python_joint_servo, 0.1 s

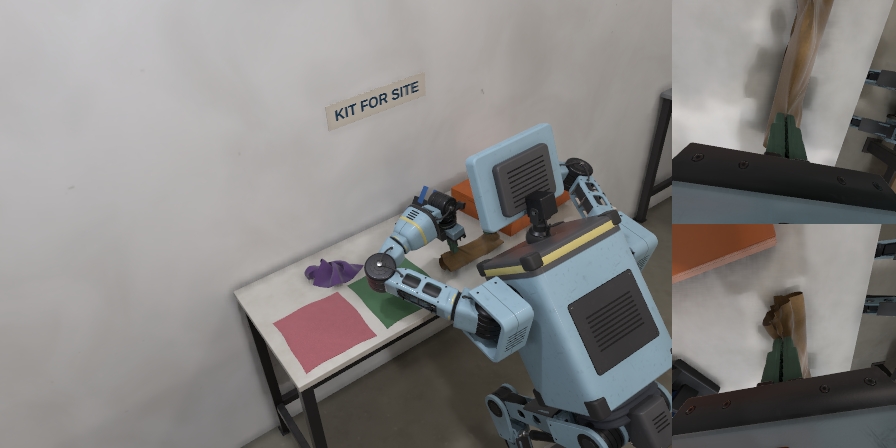R joints 140 33 -78 111 -72 92 -11, 459 -80 72, -1 19 -98, -100 -4 0, 2. L joints 136 33 -74 113 -73 93 -6, 453 77 70, -1 -22 -97, -100 -2 1, 2. Torso joints 218. Base. Camera -668 1016 1213, 75 -34 -56, -49 -86 -13
right.servo_j([2.438, 0.576, -1.364, 1.942, -1.256, 1.611, -0.191])
right.gripper.move(0.002)
left.servo_j([2.375, 0.581, -1.293, 1.969, -1.282, 1.625, -0.109])
left.gripper.move(0.002)
torso.move(0.218)
base.move(0.000, 0.000, 0.000)

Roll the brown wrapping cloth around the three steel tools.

right.servo_j([2.439, 0.582, -1.359, 1.968, -1.250, 1.608, -0.170])
right.gripper.move(0.000)
left.servo_j([2.376, 0.586, -1.289, 1.995, -1.275, 1.623, -0.087])
left.gripper.move(0.000)
